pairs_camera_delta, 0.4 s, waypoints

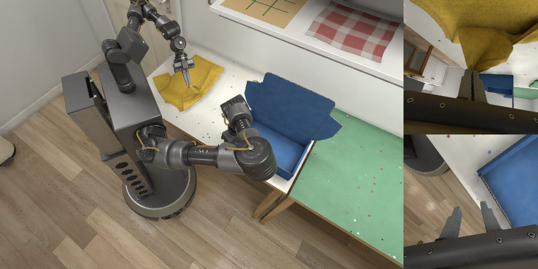R 142 44 1047, 1 51 86, 84 -48 27, 37. L -74 -285 1258, 25 94 24, 94 -30 18, 2. Base. Camera 1060, -1 -51 -86

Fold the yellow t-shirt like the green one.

R: position x=+0 y=+0 z=+0 | L: position x=-26 y=-9 z=+25 rotation rx=-5.4 ry=+2.0 rz=-1.2 grip=-2 | base forward=+0 left=+0 turn_left=+0.0
